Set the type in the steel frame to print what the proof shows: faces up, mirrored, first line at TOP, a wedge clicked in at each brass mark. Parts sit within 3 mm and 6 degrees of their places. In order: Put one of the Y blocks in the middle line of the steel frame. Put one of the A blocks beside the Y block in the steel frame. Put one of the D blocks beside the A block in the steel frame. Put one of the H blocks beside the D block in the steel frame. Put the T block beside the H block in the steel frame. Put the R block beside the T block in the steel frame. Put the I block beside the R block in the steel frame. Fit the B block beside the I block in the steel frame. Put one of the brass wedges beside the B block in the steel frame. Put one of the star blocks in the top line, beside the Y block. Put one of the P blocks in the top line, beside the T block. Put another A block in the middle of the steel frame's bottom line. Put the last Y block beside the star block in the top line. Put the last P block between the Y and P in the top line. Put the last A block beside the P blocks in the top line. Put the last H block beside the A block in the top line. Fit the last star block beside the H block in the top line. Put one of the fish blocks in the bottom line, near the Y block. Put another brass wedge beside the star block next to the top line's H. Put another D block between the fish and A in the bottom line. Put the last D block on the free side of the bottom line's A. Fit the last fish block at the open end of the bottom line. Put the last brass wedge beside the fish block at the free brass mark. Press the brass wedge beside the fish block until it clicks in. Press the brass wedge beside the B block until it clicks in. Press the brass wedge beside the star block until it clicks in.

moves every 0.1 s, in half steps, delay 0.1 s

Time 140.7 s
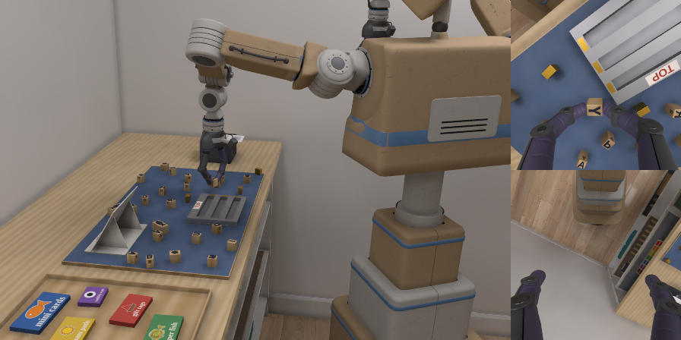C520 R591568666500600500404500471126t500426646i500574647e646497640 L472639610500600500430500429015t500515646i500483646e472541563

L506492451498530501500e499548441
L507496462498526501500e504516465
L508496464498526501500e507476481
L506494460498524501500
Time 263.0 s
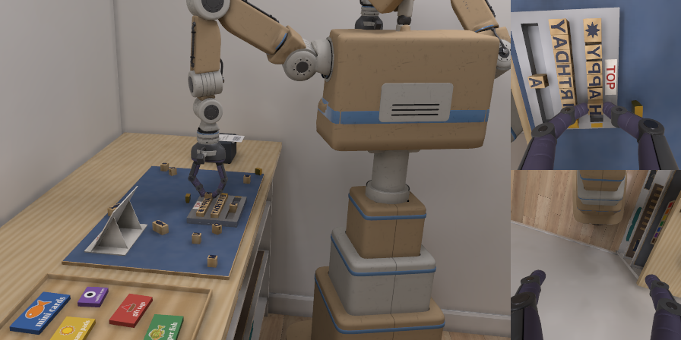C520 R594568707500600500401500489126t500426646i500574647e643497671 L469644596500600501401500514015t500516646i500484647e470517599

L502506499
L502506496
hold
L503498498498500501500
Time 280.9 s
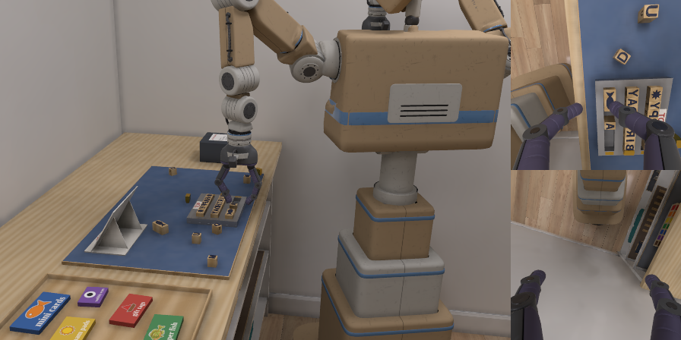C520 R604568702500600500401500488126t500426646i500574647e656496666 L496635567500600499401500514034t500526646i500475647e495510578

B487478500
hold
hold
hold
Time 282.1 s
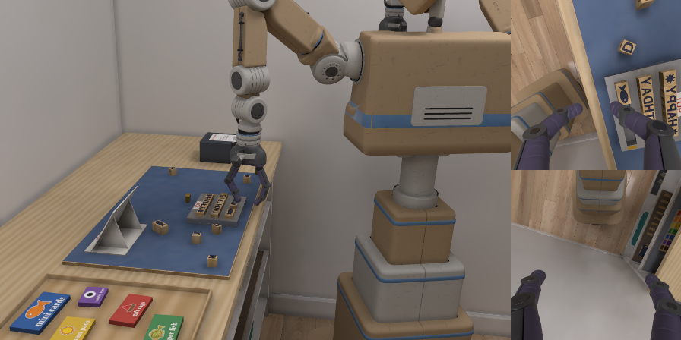C520 R611568698500600500401500488126t500426646i500574647e660497663 L492636572500600499411500545034t500526646i500475647e495510585

L417506570502578499500
L417512570502576499500
L415516571501576502500
L417518570502574503500
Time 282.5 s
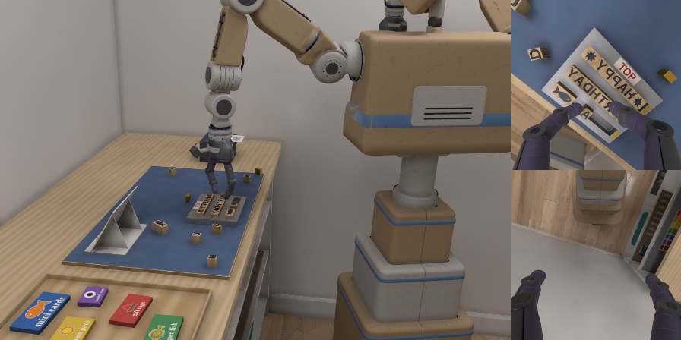C520 R611568698500600500401500488126t500426646i500574647e661497663 L474638588501600500451501587034t500526646i500475647e489514595

L426516561501568502500
L436510552501560502500
L456504535501542502500
L474500523501524502500
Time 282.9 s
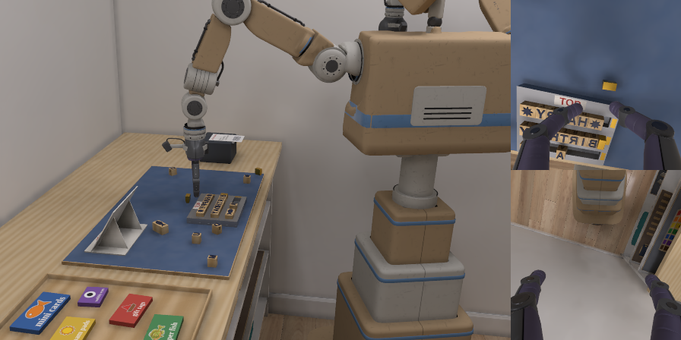C520 R611568698500600500401500488126t500426646i500574647e661497663 L458642600501600500498500600034t500526646i500475647e484520602

L490496510501512502500
hold
hold
hold
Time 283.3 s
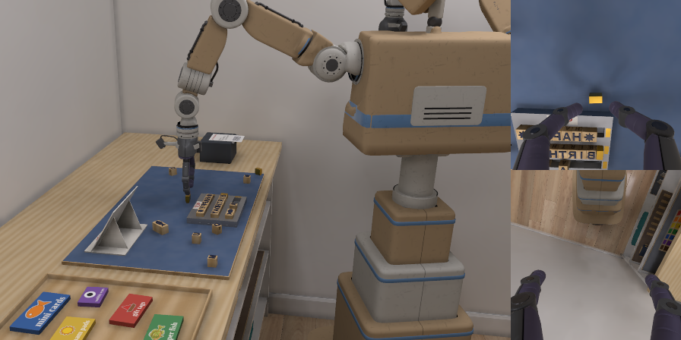C520 R611568698500600500401500488126t500426646i500574647e661497663 L455642603500600500506500600034t500526646i500475647e484521602

L499514498500502500500t500495500i500505500
L496528501501504502500
L497524499t500495500
L501512497t500495500i500505500
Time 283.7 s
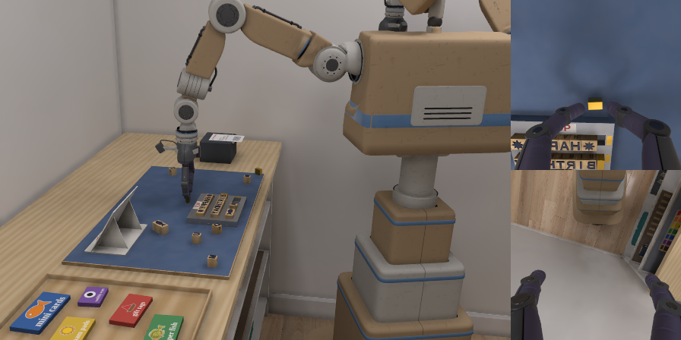C520 R611568698500600500401500488126t500426646i500574647e661497663 L454647603500600501508499600025t500521646i500479647e482525602

L502502499t500495500i500505500
Lt500495500i500505500
Lt500495500i500505500
R503498498 L503496498t500499499i500502499
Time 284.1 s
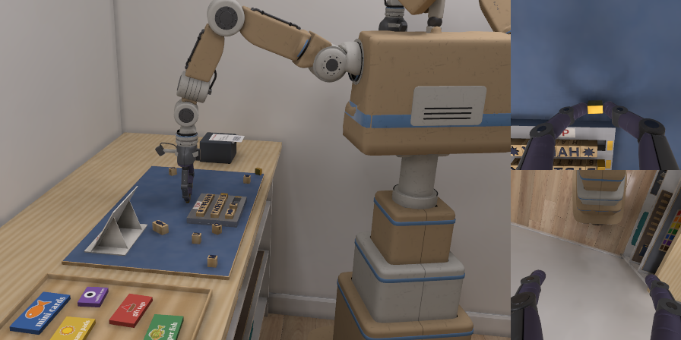C520 R611568698500600500401500488126t500426646i500574647e661497663 L454647603500600501508499600017t500516646i500482647e481525602

L502488496t500496498i500507497
L503478498t500493497i500512495
L506468498500490500500t500491497i500513495
L512462499500476500500
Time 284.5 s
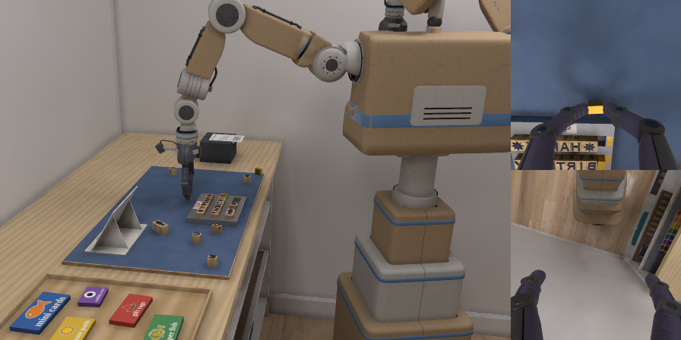C520 R611568698500600500401500488126t500426646i500574647e661497663 L455643603500600501504499600015t500516646i500484646e483522602

L519468499500456500500
L526474499500434500500
L532484500499416498500
L536490499500406500500
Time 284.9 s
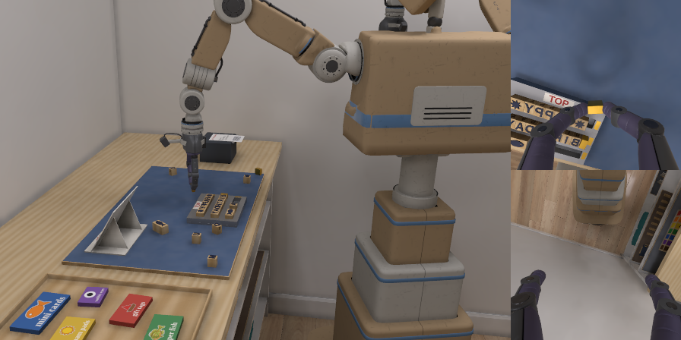C520 R611568698500600500401500488126t500426646i500574647e661497663 L460638603500600500458500591015t500516646i500484646e486516599

L537496501500404500500
L537500501502404499500
L534500501502412499500
L529500500499426498500
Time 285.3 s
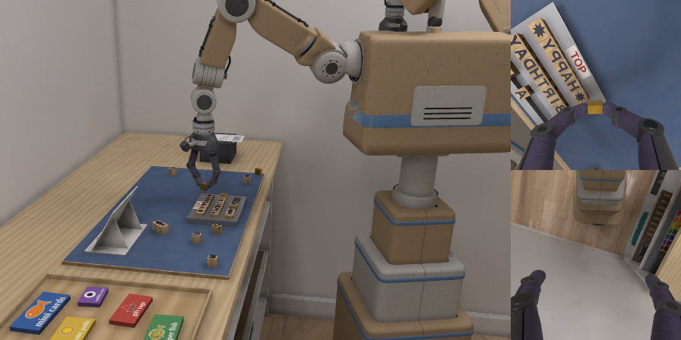C520 R611568698500600500401500488126t500426646i500574647e661497663 L467639603499600500409499542015t500516646i500484646e488515594

L520498498499446498500
L513498498500468500500
L507498500500484500500
L504496499
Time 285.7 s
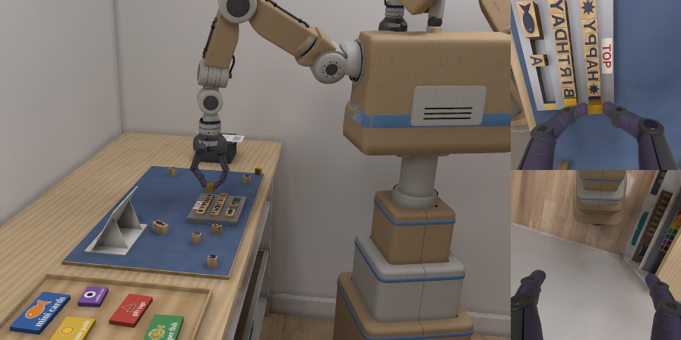C520 R611568698500600500401500488126t500426646i500574647e661497663 L470639603500600500401500514015t500516646i500484646e488515593

L503496498
hold
hold
L502500496500502500500
L501502494501504502500
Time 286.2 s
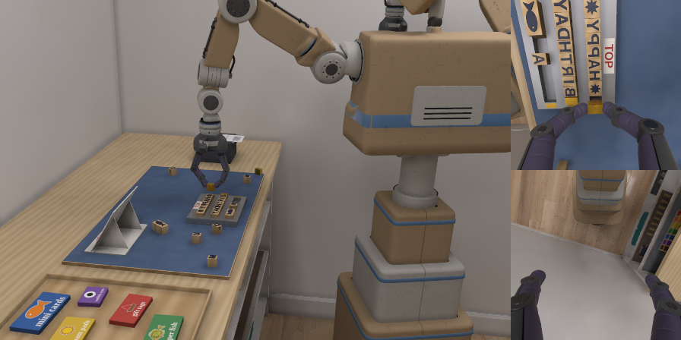C520 R611568698500600500401500488126t500426646i500574647e661497663 L470639603500600500401500515015t500516646i500484646e488516593

L501504497
L502506499500502500500
L502508499
L502508499
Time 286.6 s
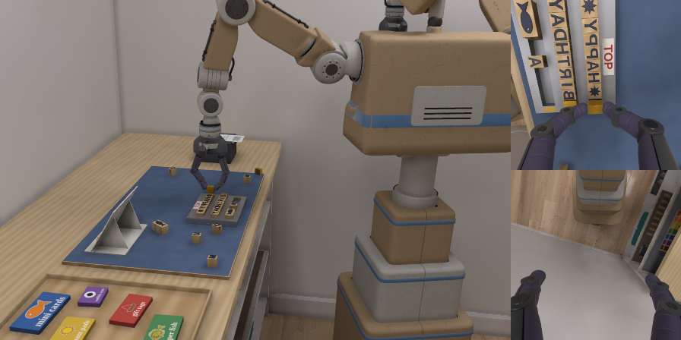C520 R611568698500600500401500488126t500426646i500574647e661497663 L470641603500600500401500516015t500516646i500484646e487517593

L502506499
L503506498
L503508498
L503508498
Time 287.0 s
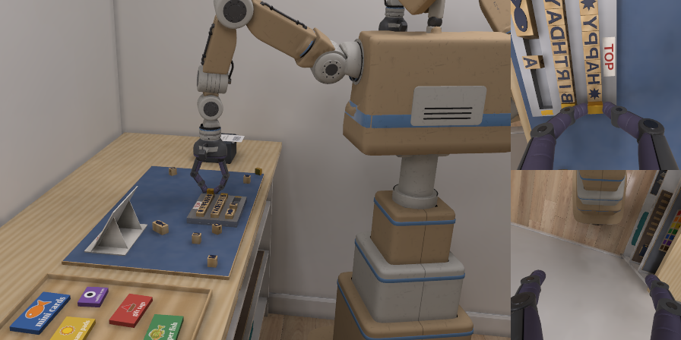C520 R611568698500600500401500488126t500426646i500574647e661497663 L470643603500600500401500516015t500516646i500484646e486519593

L502506499
L502506499
hold
hold
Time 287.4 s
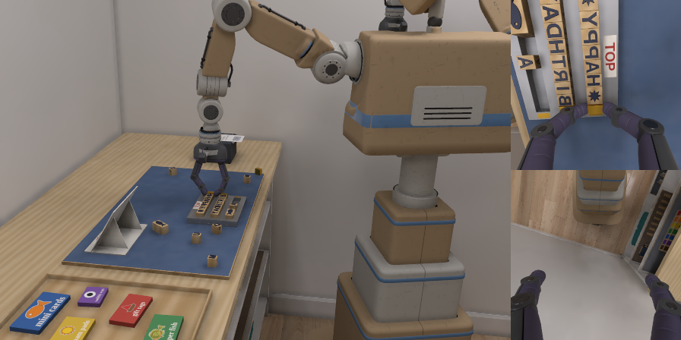C520 R611568698500600500401500488126t500426646i500574647e661497663 L470645603500600500401500516015t500516646i500484646e485521594

hold
Lt500496498i500506498
Lt500501500i500501500
Lt500502500i500498500
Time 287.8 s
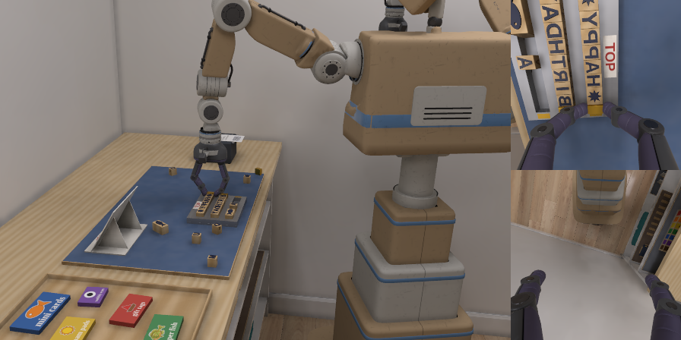C520 R611568698500600500401500488126t500426646i500574647e661497663 L470645603500600500401500516017t500517646i500483646e485521594

L502494499t500504500i500496500
Lt500508500i500491500
L503494498t500508500i500491500
L503482498t500505500
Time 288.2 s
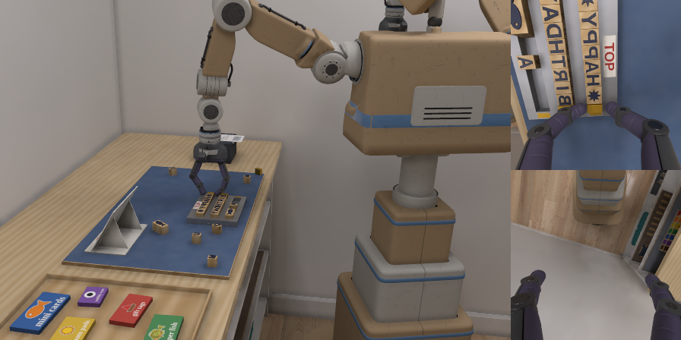C520 R611568698500600500401500488126t500426646i500574647e661497663 L470645603500600500401500516028t500524646i500479646e485520594

L504470495i500493501
L505466487500504500500i500498501
L506470474500510500500i500501500
L508480448500518500500
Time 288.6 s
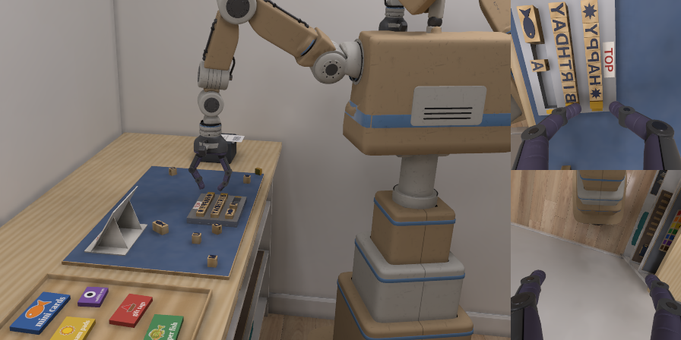C520 R612568698500600500401500488126t500426646i500574647e661497663 L471638600500600499402500520035t500525646i500474647e489515592

L512488426502526499500
L514496408502532499500
L518502393500536500500e509506464
L518508393501538502500
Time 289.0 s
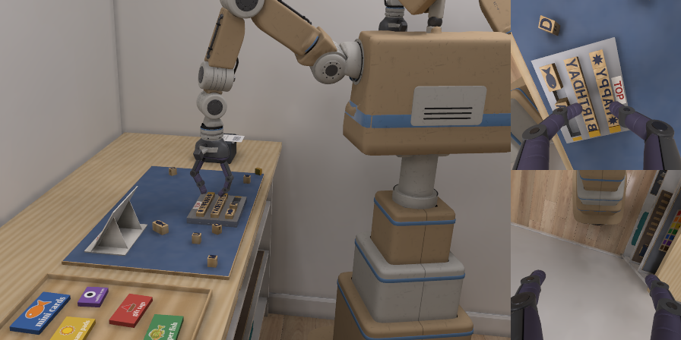C520 R611568698500600500401500488126t500426646i500574647e661497663 L473638580500600500409500542034t500525646i500475646e492514586

L518514395501538502500
L518514403498534501500
L515508419498528501500
L512504440499522498500
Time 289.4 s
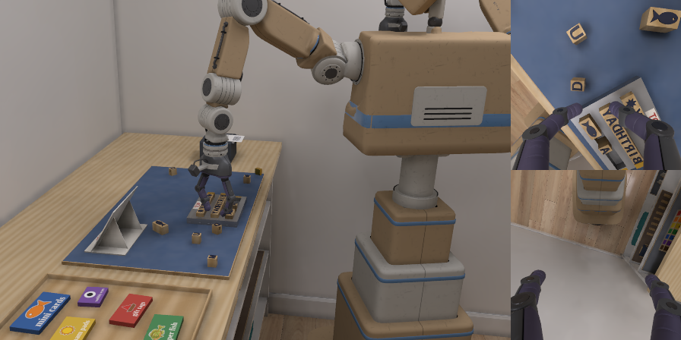C520 R611568698500600500401500488126t500426646i500574647e661497663 L477641560500600501423499564034t500525646i500475646e492519579

L508500463500514500500
L505498482498506501500
hold
hold
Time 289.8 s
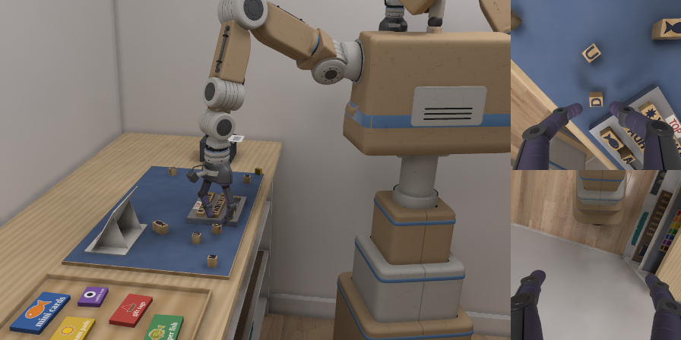C520 R612568698500600500401500488126t500426646i500574647e661497663 L477642555500600500427500569034t500525646i500475646e492520577

hold
L501512497t500495500i500504500
L499526498500498500500
L500524500t500495500i500504500
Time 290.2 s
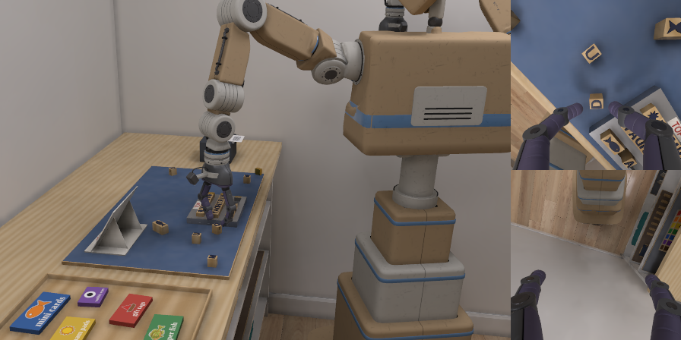C520 R611568698500600500401500488126t500426646i500574647e661497663 L477646555500600500427500568027t500521646i500478646e491523576

L502514499t500495500i500504500
Lt500495500i500504500
Lt500495500i500504500
Lt500495500i500504500
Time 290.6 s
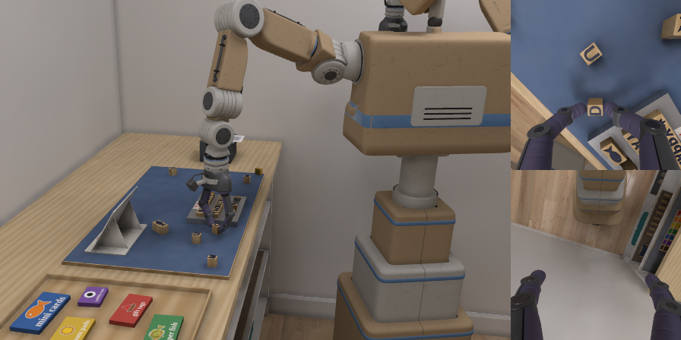C520 R612568698500600500401500488126t500426646i500574647e661497663 L477647555500600500427500568019t500516646i500481646e490525576

L502496499t500499500i500500501
L502488499t500497498i500505498
L502478503t500494497i500511496
L506470513500492500500t500492497i500514495
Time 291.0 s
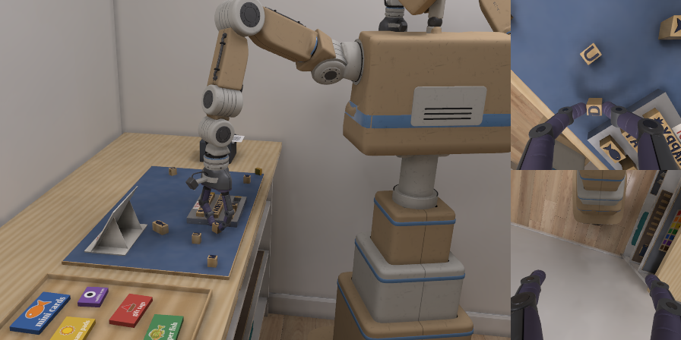C520 R611568698500600500401500488126t500426646i500574647e661497663 L477645555500600500427500568016t500515646i500482646e491523577

L513464525500480500500
L521468548500464500500t500492497
L527478571501448502500
L531488583500442500500
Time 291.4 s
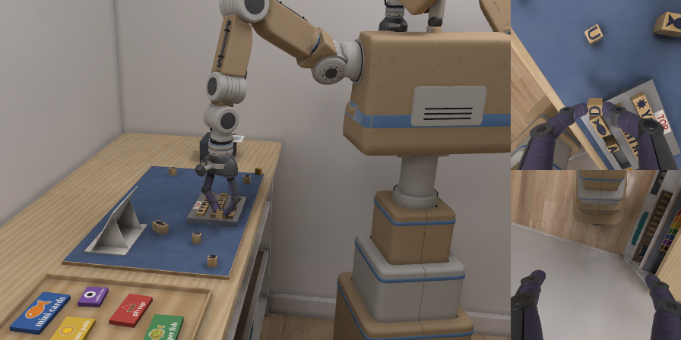C520 R612568698500600500401500488126t500426646i500574647e661497663 L481639566499600499412500547015t500515646i500483646e494515581

L531496580502444499500
L524500556502458499500
L517500535502474499500
L507498514502488499500
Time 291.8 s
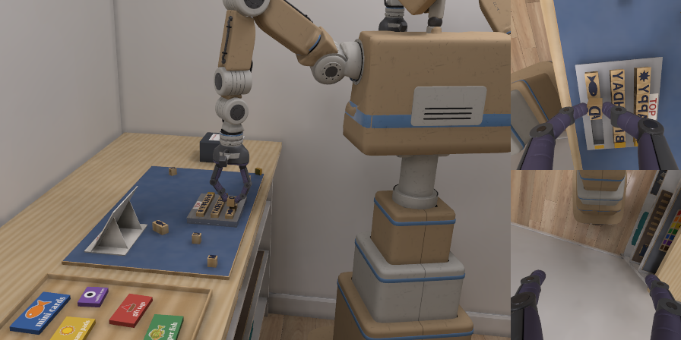C520 R611568698500600500401500488126t500426646i500574647e661497663 L486639579500600499401500516015t500515646i500483646e494512584

hold
L502498499
hold
hold
L501500497499500496500
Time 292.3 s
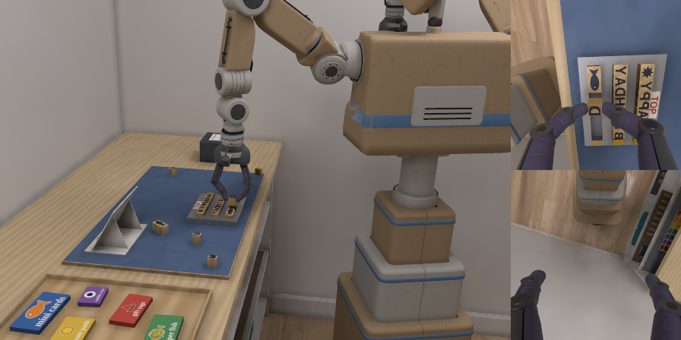C520 R611568698500600500401500488126t500426646i500574647e661497663 L486639580501600500401501514015t500515646i500483646e494513584

L501502497498498489500
L501506497
L501508497
L503508498
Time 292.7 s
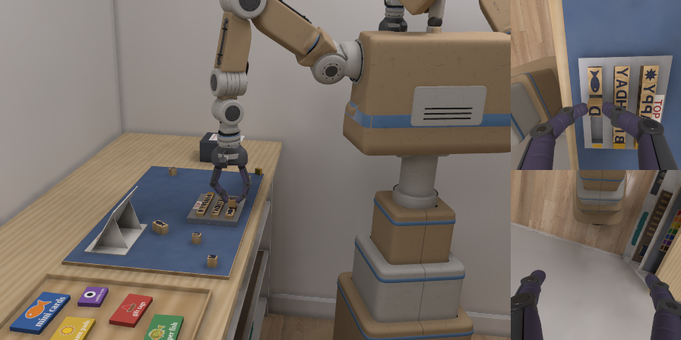C520 R611568698500600500401500488126t500426646i500574647e661497663 L486641580505600499401505513015t500515646i500483646e492515586

L503506498500502500500
L502506499
L502508499
L502508499
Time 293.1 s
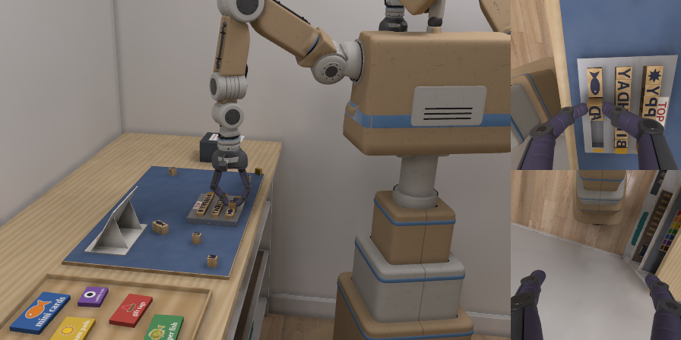C520 R611568698500600500401500488126t500426646i500574647e661497663 L486643580505600499401506514015t500515646i500483646e490517586

L502508499
L502508499
L502506499
hold
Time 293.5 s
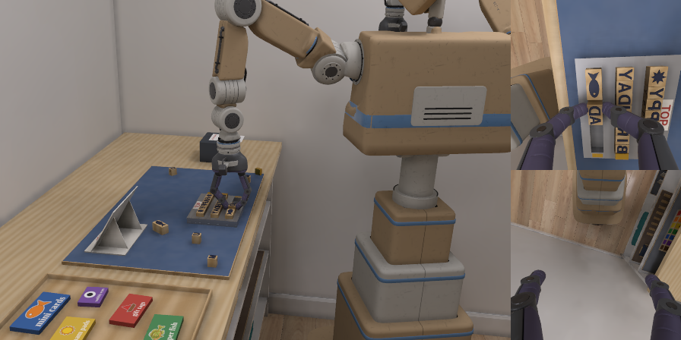C520 R611568698500600500401500488126t500426646i500574647e661497663 L486645580505600499401506514015t500515646i500483646e489519585

L503498498
L503498498
hold
Lt500494498i500509497
L502496499t500498499i500503499
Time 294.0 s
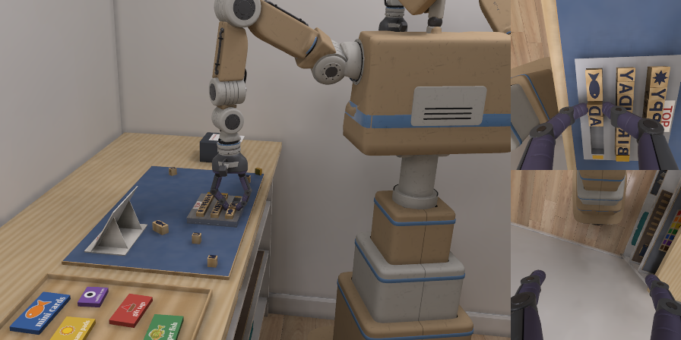C520 R611568698500600500401500488126t500426646i500574647e661497663 L486645580505600499401505514015t500515646i500483646e489519585

L502494499t500501500i500499500
Lt500503500i500497500
Lt500505500i500495500
Lt500510500i500492500
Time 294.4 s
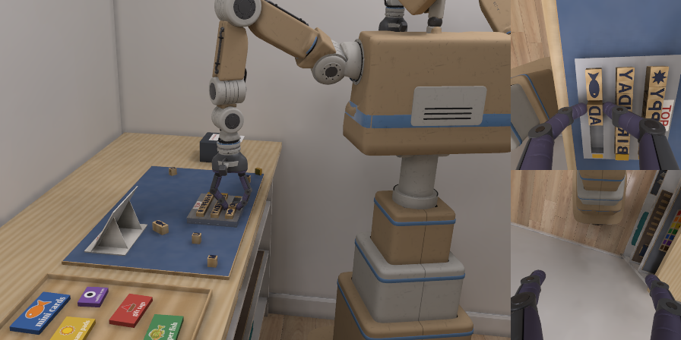C520 R611568698500600500401500488126t500426646i500574647e661497663 L486645580505600499401506514022t500518645i500479646e489519585

L502494499t500511500i500495500
L502482499t500512500
L498472501t500511501
L491468508500508500500
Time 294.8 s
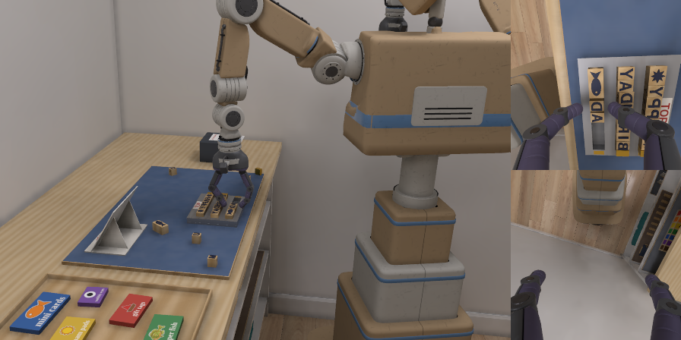C520 R611568698500600500401500488126t500426646i500574647e660497663 L486641580505600499401505515037t500529645i500475646e491516586

L486470522500520500500t500504501
L475478544501538502500t500497500
L462488565501556502500t500495500
L448494582501570502500t500495500
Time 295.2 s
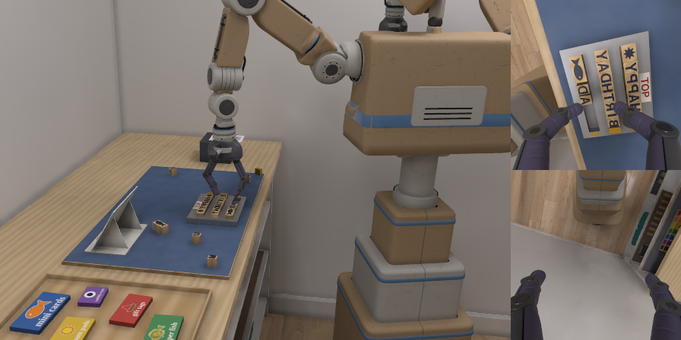C520 R612568698500600500401500488126t500426646i500574647e661497663 L480637589504600497409505541037t500529646i500475646e491512592

L440496593503578501500
L439498595503582501500
L439500595502582503500
L441502597504582502500
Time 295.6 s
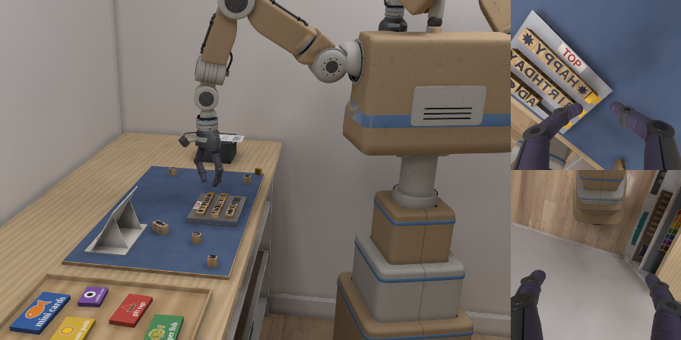C520 R611568698500600500401500488126t500426646i500574647e661497663 L466638610502600497450504586034t500526646i500475646e487515602

L440504600504582502500
L439506595504582502500
L438508596503582501500
L439508598503582501500
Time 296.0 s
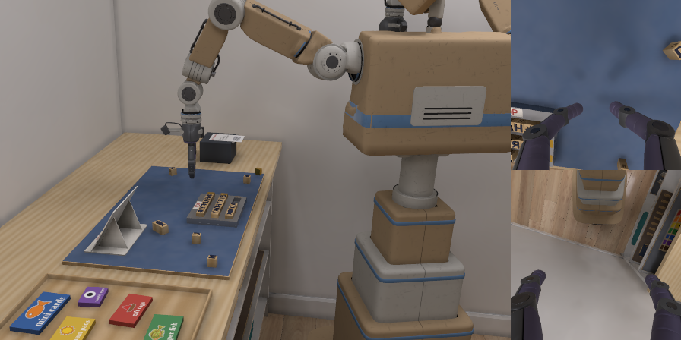C520 R611568698500600500401500488126t500426646i500574647e661497663 L450640635501600498519502598034t500526646i500475646e482524614

L441508594506580501500
L447504585506574501500
L453502573503564501500
L467498554503546501500
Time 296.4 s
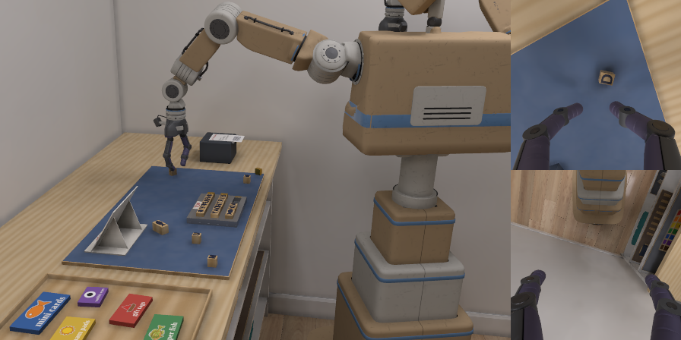C520 R611568698500600500401500488126t500426646i500574647e661497663 L439642652501600499561500579034t500526646i500475646e480534629

L483498531503528501500
L493496515502514503500
hold
hold
